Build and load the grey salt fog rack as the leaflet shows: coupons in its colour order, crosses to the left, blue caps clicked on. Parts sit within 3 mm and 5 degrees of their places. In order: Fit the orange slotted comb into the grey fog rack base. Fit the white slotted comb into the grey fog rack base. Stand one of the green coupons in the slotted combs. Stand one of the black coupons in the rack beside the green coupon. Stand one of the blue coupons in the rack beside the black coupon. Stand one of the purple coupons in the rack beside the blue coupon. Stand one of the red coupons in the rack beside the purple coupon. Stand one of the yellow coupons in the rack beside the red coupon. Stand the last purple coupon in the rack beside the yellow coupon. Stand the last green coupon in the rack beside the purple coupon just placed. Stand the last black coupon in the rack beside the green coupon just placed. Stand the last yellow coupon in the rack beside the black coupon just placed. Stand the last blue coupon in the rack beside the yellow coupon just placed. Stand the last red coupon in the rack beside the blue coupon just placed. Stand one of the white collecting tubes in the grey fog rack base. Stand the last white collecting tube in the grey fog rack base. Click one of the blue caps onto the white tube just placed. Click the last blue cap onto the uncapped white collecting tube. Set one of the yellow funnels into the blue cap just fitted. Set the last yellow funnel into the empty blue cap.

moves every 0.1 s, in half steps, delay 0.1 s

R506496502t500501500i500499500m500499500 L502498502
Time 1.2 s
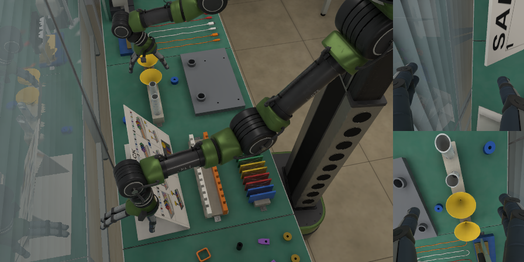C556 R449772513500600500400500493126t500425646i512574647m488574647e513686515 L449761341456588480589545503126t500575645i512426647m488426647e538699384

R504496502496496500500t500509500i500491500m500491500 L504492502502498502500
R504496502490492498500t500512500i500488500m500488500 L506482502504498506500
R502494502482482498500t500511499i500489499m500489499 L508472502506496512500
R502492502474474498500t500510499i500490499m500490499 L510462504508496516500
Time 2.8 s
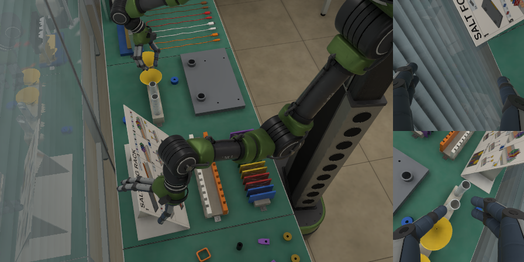C556 R451766510520581444434469432040t500472645i512529646m488529646e505674524 L463731346432574501566561457126t500575645i512426647m488426647e560714389

Rt500507498i500494499m500494499
Rt500495502i500502501m500502501
Ri500502501m500502501
hold
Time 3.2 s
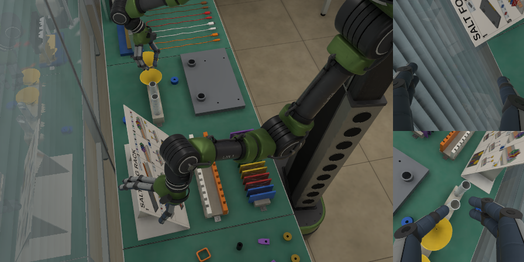C556 R451766510520581445434469432034t500474645i512526646m488526646e505674524 L463731347432574502566561456126t500575645i512426647m488426647e560714389

hold
L504496500
hold
L504496500
hold
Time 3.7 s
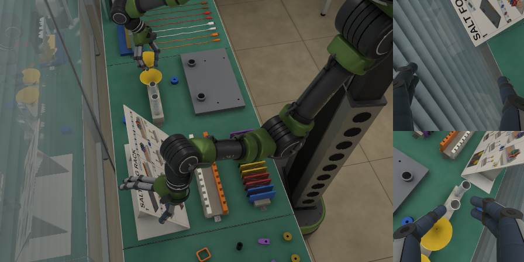C556 R451766510520581445434469432039t500471646i512527647m488528647e505674524 L463730347432574502566561456126t500575645i512426647m488426647e560714389

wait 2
R504496500496496504500e512518500 L506488502498504502500
R504496500490488510500 L510476504494508504500
R506492500480476516500 L524466510492514506500
R508484500472464522500 L540464517488520506500
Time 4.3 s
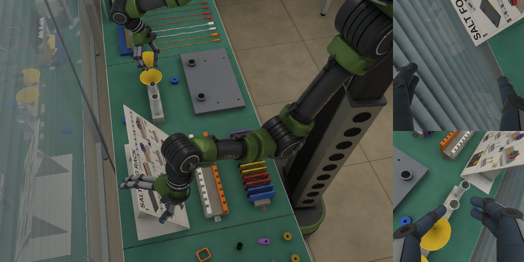C556 R451766510520580443436467431039t500471646i512528647m488528647e507677524 L464729347432573502564561454126t500575645i512426647m488426647e561714389

R514474490468452524500 L558470523486528504500
R520470478470444524500 L570480527484536498500
R529478458480436524500 L576490529484540494500
R533494444494432524500 L574498529484542490500
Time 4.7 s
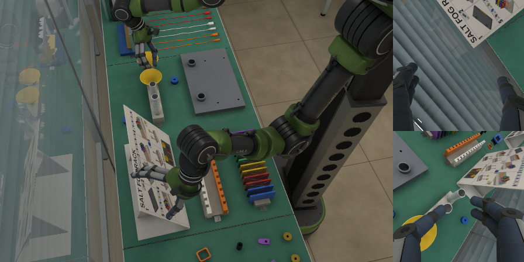C556 R452762509526572436460447425039t500471646i512528647m488528647e514688524 L472724350431572507555558440126t500575645i512426647m488426647e567717392

R535508439504432528500 L572504527484542486500
R533516438510434532500 L572506527484542484500
R533522442511436536500 L574508527486542484500
R533524446513436536500 L574510529486542484500
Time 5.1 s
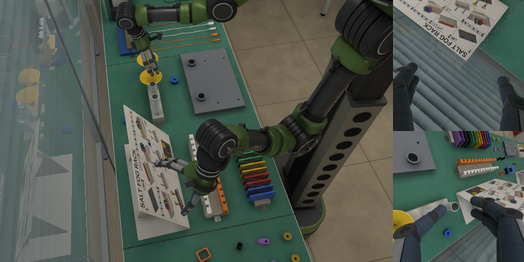C556 R458763499538577448502444418039t500471646i512528647m488528647e523698516 L485724355439578516541548423126t500575645i512426647m488426647e574720395

R533528450513436536500 L572512531488542484500
R531528450513436538500 L570512531486542482500
R531530450513436538500 L570512529486542482500
R531530450513438538500 L570512529486540482500
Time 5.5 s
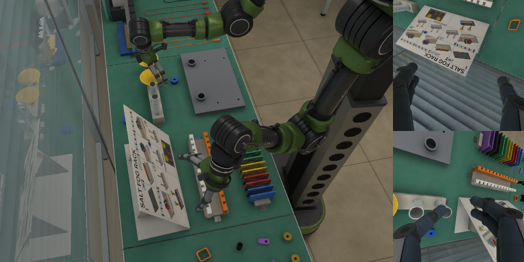C556 R463768490535588470545455423039t500471646i512528647m488528647e537708509 L497726360452585523524538411126t500575645i512426647m488426647e581722399

R531530452513438538500 L568514529488540482500
R531532452511438538500 L568514529488540482500
R533536452509436536500 L570514531488542482500
R531540452509434534500 L574512533488540482500
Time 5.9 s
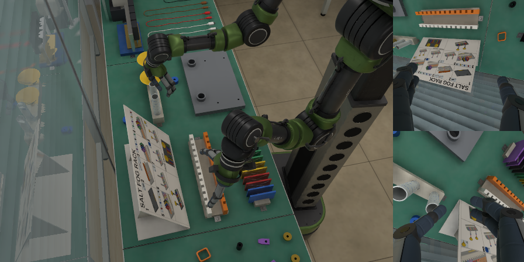C556 R467773482522597489579476444039t500471646i512528647m488528647e552715506 L509729365468591526505529404126t500575645i512426647m488426647e588723403

R533554452508432530500 L572512533490534484500
R531566452504434526500 L566512529494526486500
R527572460502446520500 L552510523496518490500
R520568472500462514500 L540508517498512492500
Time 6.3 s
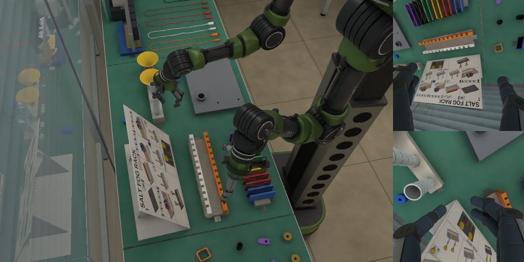C556 R472782474506600499598494480039t500471646i512528647m488528647e565720507 L522731371483595526487524404126t500575645i512426647m488426647e596723407

R512546484 L524504510
hold
R502506498498498502500
hold
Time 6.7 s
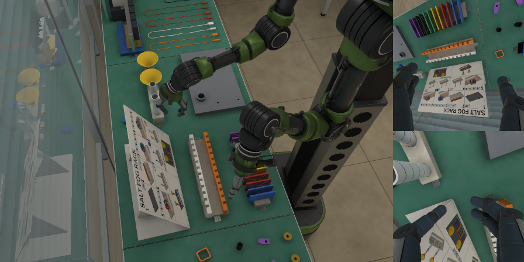C556 R474791470500600500600500496039t500471646i512528647m488528647e568721508 L527733373488596525483523404126t500575645i512426647m488426647e600723409

R502500502
R502498502500500500500
B496499505
B484495517
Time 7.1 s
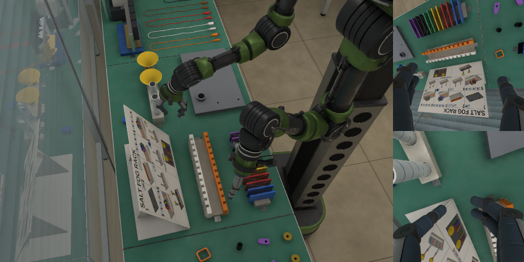C556 R474792470500600500600500497039t500471646i512528647m488528647e568721508 L527733373488596526483523404126t500575645i512426647m488426647e600723409

B470490532
B464488539
B469490534
B482494519
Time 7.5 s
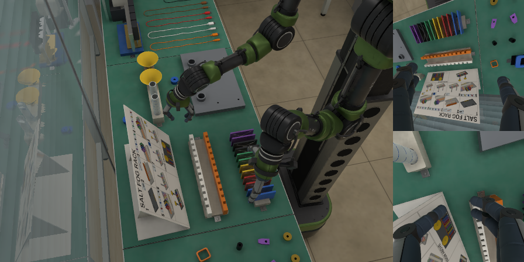C556 R484792463500600500600500505039t500471646i512528647m488528647e576721509 L544733370486596525491524403126t500575645i512426647m488426647e615723413

B492503508
B493517508
B486531515
B479541521
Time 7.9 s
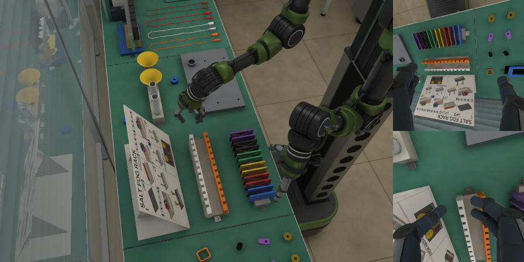C556 R492792458500600499600500509039t500471646i512528647m488528647e580721506 L556732369484596523495523403126t500575645i512426647m488426647e623723412

B475547524
B474548525
B475543523
B481533517
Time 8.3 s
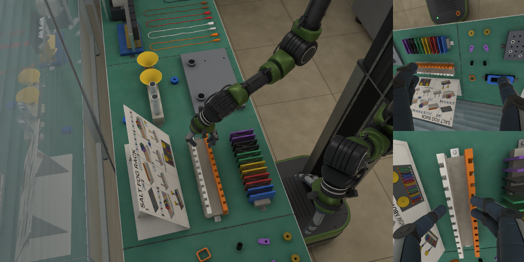C556 R507791429500600500599500516039t500471646i512528647m488528647e592721486 L578733344482596523502524403126t500575645i512426647m488426647e641723396

B490519510
hold
R487506509
hold
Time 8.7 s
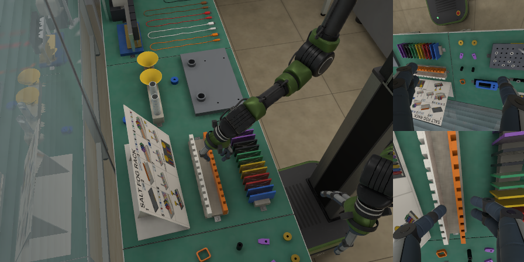C556 R516791417499600500598501520039t500471646i512528647m488528647e598721476 L589733334482596522505524403126t500575645i512426647m488426647e651723387

hold
hold
hold
hold
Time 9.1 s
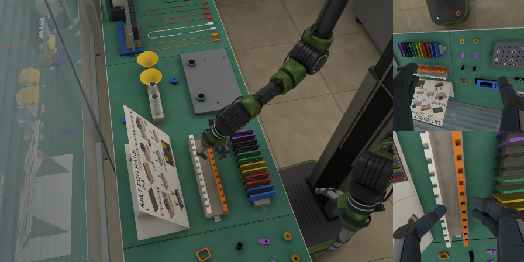C556 R514792419500600500598500520039t500471646i512528647m488528647e598721477 L587732336482596522505523403126t500575645i512426647m488426647e650723388

hold
hold
hold
hold
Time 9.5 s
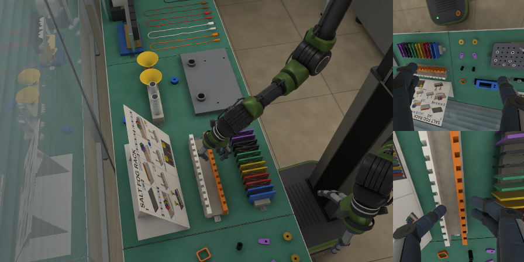C556 R515792418500600500598500520039t500471646i512528647m488528647e597721476 L588733335482596522505523403126t500575645i512426647m488426647e650723387

hold
R506506501
R506518501
R505542503
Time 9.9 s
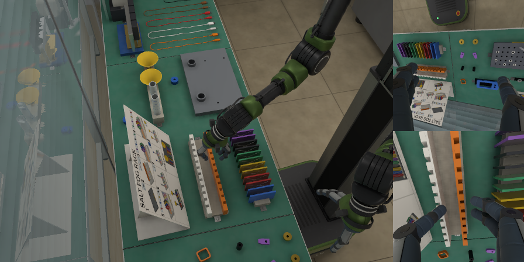C556 R515792418500600500598500520039t500471646i512528647m488528647e598721476 L588732335482596522505523403126t500575645i512426647m488426647e650723388

R505560505
R503562505500498500500
R503552505
R503530503
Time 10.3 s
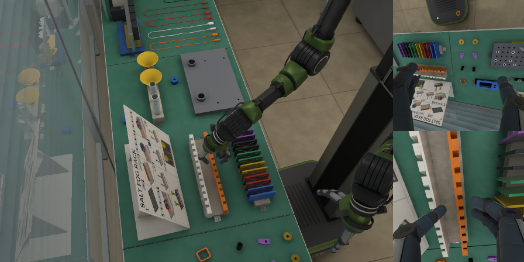C556 R515801419500600500598500520039t500471646i512528647m488528647e596720475 L588733335482596522505523403126t500575645i512426647m488426647e650723388

R504514501
hold
hold
hold
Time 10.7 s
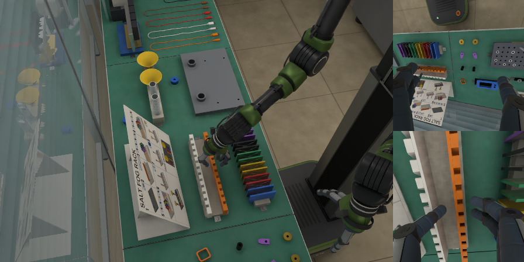C556 R516805419500600500598500520039t500471646i512528647m488528647e596720475 L588733335482596522505523403126t500575645i512426647m488426647e650723388

hold
hold
R501498502
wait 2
R503512505t500505500i500495500m500495500
R503524505t500506500
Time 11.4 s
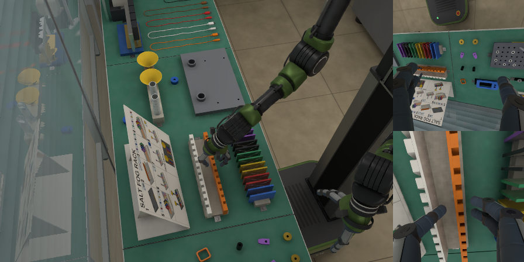C556 R516805419500600500598500520039t500471646i512528647m488527647e596720475 L588733335482596522505523403126t500575645i512426647m488426647e650723388

R503534503i500495500m500495500
R502532500t500506500i500494500m500494500
R502524500t500506500i500495500m500495500
R501514502t500506500i500494500m500494500
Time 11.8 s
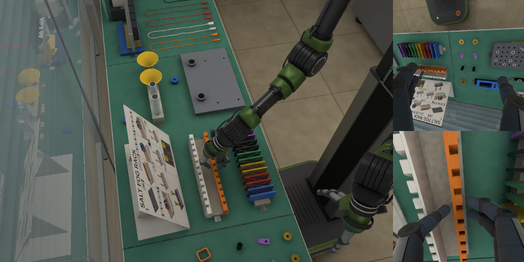C556 R516810419500600500598500520025t500479646i512521647m488521647e594720473 L588733335482596522505523403126t500575645i512426647m488426647e650723388

R501508502t500506500i500494500m500494500
R501504502t500506500i500494500m500494500
Rt500503500i500494500m500494500
Rt500502499i500499499m500499499
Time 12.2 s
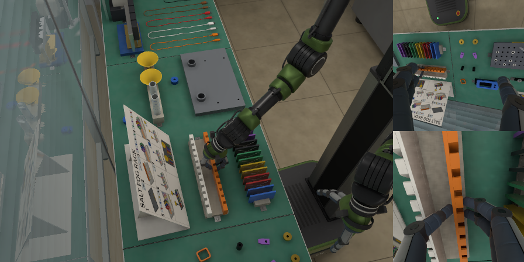C556 R516812419500600500598500520013t500485646i512515647m488515647e593719473 L588732335482596522505523403126t500575645i512426647m488426647e650723388

Rt500513494i500490496m500490496
Rt500525487i500482491m500482491
Rt500531481i500475488m500475488
Rt500530482
R502488500t500529483
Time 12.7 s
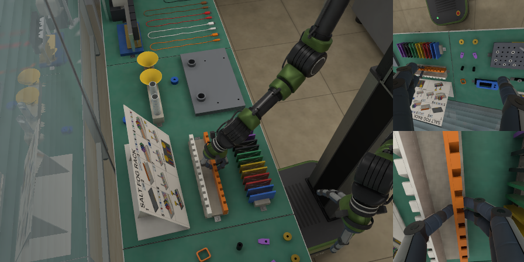C556 R516812419500600500598500520010t500487644i512514646m488514646e593719473 L588733335482596522505523403126t500575645i512426647m488426647e650723388

R502468500
R502442509499500504500t500528484i500475488m500475488
R502420523499502512500
R503414554498504524500
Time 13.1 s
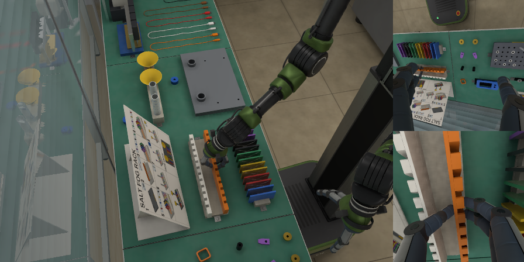C556 R516808419500600500598500520009t500487644i512514646m488514646e595720474 L588733335482596522505523403126t500575645i512426647m488426647e650723388

R504424592497508538500
R506444625497508547500
R505464644495506552500
R504478649496502550500
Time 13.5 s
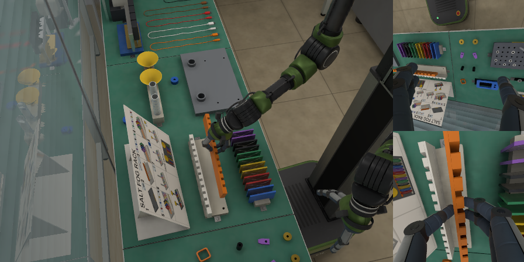C556 R516795432480598499597520517009t500487644i512514646m488514646e610723487 L588733335482596522505523403126t500575645i512426647m488426647e650723388

R504488649495500546500
R506494642497498536500
R505496629499498529500
R503496618501498521500
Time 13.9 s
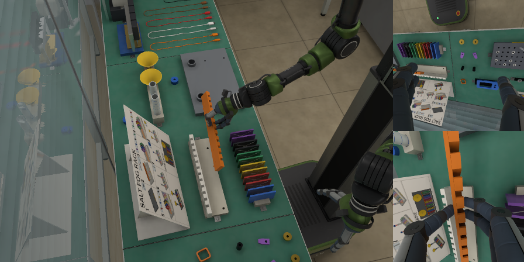C556 R515792458454589496588546515009t500487644i512514646m488514646e630722498 L588732335482596522505523403126t500575645i512426647m488426647e650723388

R498490623502496517500
R494484632503496513500
R495484627503498505500
R501492612503498495500
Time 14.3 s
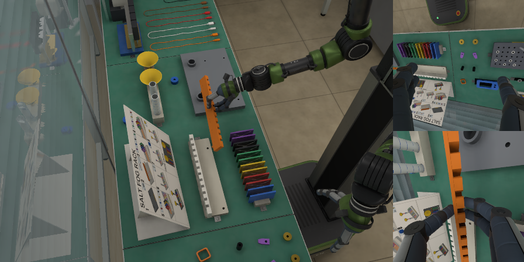C556 R514791480445583496582555517009t500487644i512514646m488514646e639720492 L588732335482596522505523403126t500575645i512426647m488426647e650723387

R507502597503498486500
R507504597503498480500
R502500614503498472500
R499498634505498464500
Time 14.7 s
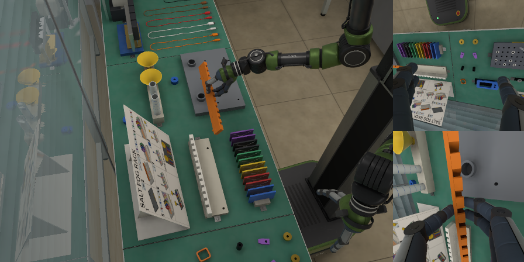C556 R514790498449586496584551519009t500487644i512514646m488514646e636721485 L588732335482596522505523403126t500575645i512426647m488426647e650723388

R498498648504498458500
R499502652504498451500t500527485i500475487m500474487
R497512652505500448500
R496524639504502450500
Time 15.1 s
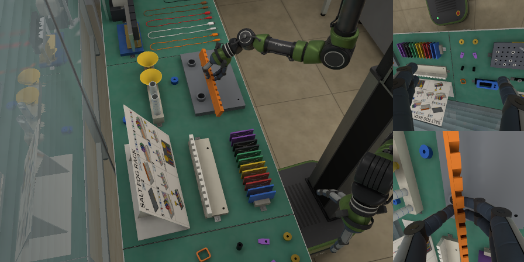C556 R515791521470595497593530522009t500487644i512514646m488514646e621723487 L588733335482596522505523403126t500575645i512426647m488426647e650723388

R495542610505502456500
R498552576504502468500
R499550539504502483500
R500538515
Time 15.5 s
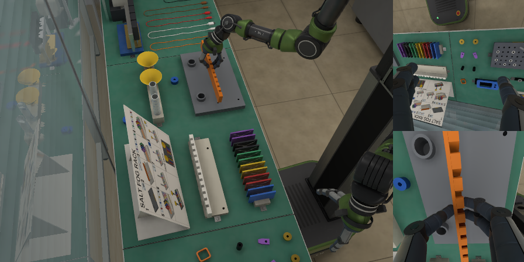C556 R514798542497600499598503521009t500487644i512514646m488514646e602722499 L588732336482596522505523403126t500575645i512426647m488426647e650723388

R502520500502500499500
hold
R500498498
hold
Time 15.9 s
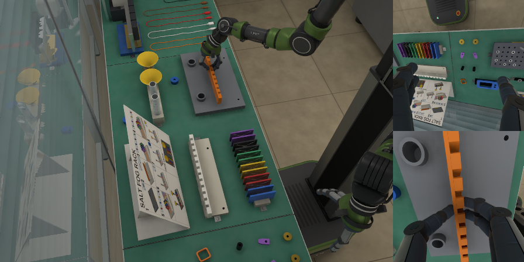C556 R514804544500600500598500520009t500487644i512514646m488514646e599722501 L588732335482596522505523403126t500575645i512426647m488426647e650723388

hold
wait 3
R503496497
hold
hold
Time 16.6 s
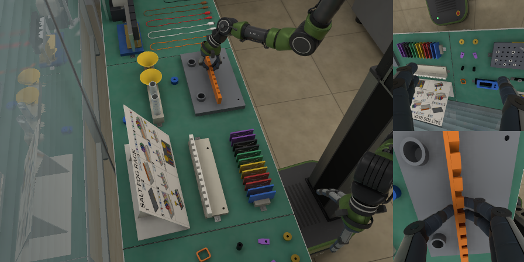C556 R514804544500600500598500520009t500487644i512514646m488514646e599722501 L588732335482596522505523403126t500575645i512426647m488426647e650723388

hold
R502502500498500491500
R500508500498502485500
R498512500497502487500
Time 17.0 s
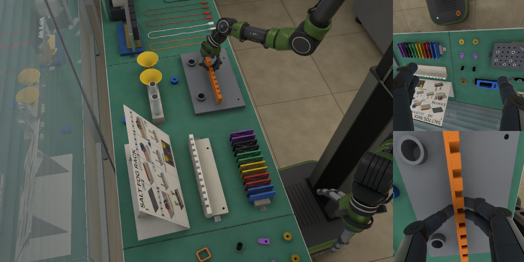C556 R514804544503600500598497520009t500487644i512514646m488514646e599721501 L588732335482596522505523403126t500575645i512426647m488426647e650723388

R500512500
R502514499499500498500
R502514499
R502512500
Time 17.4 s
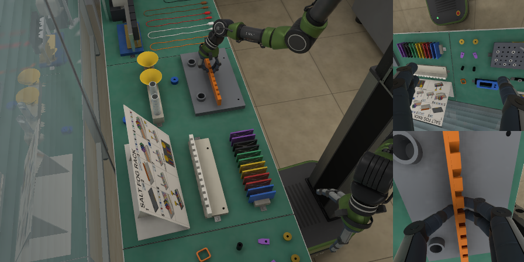C556 R514807544508600499598493520009t500487644i512514646m488514646e595720503 L588732336482596522505523403126t500575645i512426647m488426647e650723388

R502510499t500526486m500474486
R502506499
R502502499
hold
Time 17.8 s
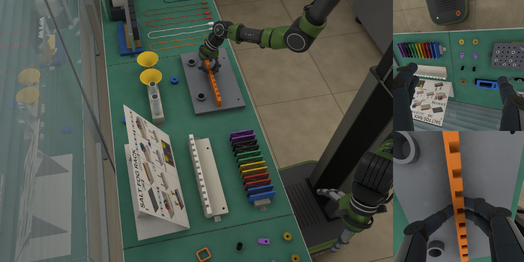C556 R514809544508600499598493520009t500487644i512514646m488514646e594720504 L588732336482596522505523403126t500575645i512426647m488426647e650723388

hold
R502498500t500520490i500480491m500480490
R502500500t500507497i500493497m500493497
Rt500499500i500501500m500501500
Rt500498500i500502500m500502500
Rt500497500i500503500m500503500
R502500499t500496500i500504500m500504500
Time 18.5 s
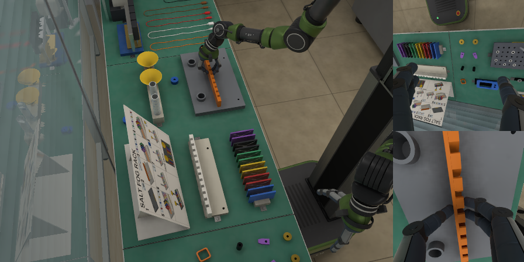C556 R514810544507600499598493520014t500485645i512516647m488516647e594720504 L588732335482596522505523403126t500575645i512426647m488426647e650723388

Rt500487501i500512500m500512500
hold
hold
R502478499i500503500m500503500
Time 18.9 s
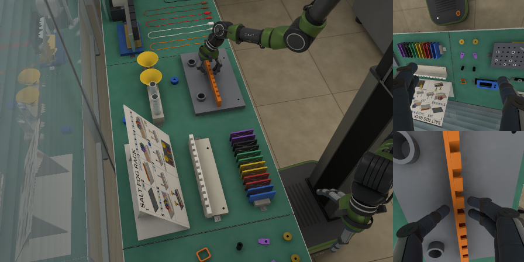C556 R514810544508600499598493520033t500475645i512525647m488525647e594720504 L588732335482596522505523403126t500575645i512426647m488426647e650723388

R503456497
R501432486498498508500
R500420465496498516500
R498426427495496530500
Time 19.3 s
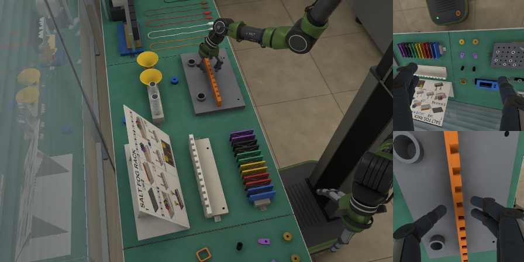C556 R514804543506600498598494520039t500471645i512528647m488528647e597721502 L588732336482596522505523403126t500575645i512426647m488426647e650723388

R497442390493496544500
R495464363493496552500
R494478352495498554500
R492490350493500552500
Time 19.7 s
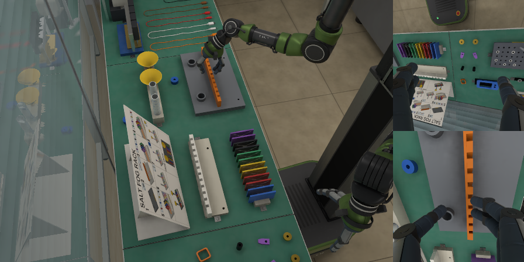C556 R512793527485599495596516522039t500471645i512528647m488528647e612723492 L588732335482596522505523403126t500575645i512426647m488426647e650723388

R492498352494502548500
R494504352494504542500
R493506356495506536500
R496506367496506526500
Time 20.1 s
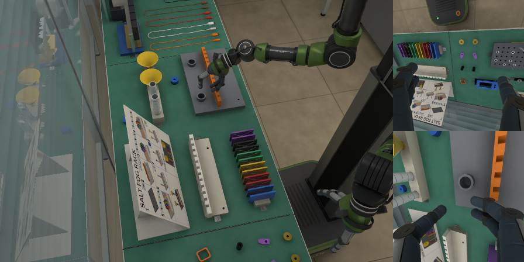C556 R510792501457590493588543521039t500471645i512528647m488528647e628722486 L588733335482596522505523403126t500575645i512426647m488426647e650723387

R495504381496506516500
R494502385498504510500
R486494375499506506500
R481488370500508502500
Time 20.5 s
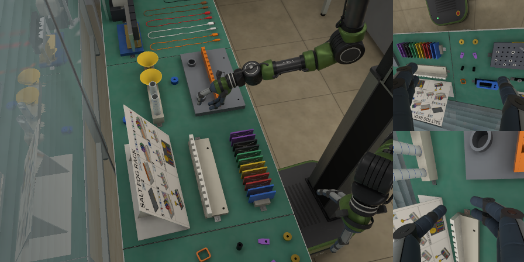C556 R508793479447584493582554517039t500471645i512528647m488528647e632722491 L588732335482596522505523403126t500575645i512426647m488426647e650723388

R487494377500506492500
R494502393502504482500
R500510401502502476500
R497508390503502470500
